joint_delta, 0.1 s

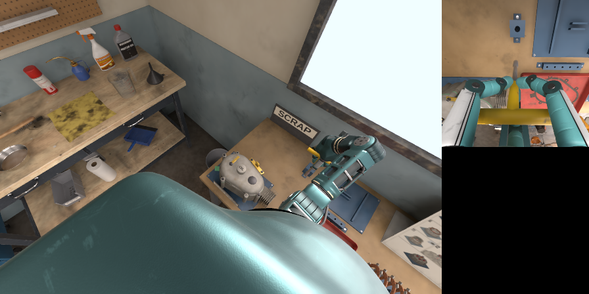R joints 7 35 77 37 -93 120, 592 7 213, 0 0 -100, -48 -88 0, 7, tips 0 -13 150, 9 5 149, -11 6 150. Torso joints 829. Base. Camera 81 49 888, 36 37 -86, 72 -69 0

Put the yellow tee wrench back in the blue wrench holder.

R500497509501496503521t500529479i470482473m533479469 B547500501
